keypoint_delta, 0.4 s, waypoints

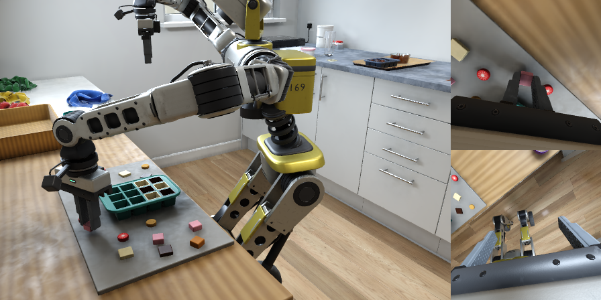R -256 183 1263, 0 100 0, -16 0 99, 110. L -291 442 680, 0 100 0, -87 0 50, 22. Base. Camera 480, 0 38 93, 100 1 0

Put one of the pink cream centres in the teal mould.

R500500500 L521464535501499490500499511
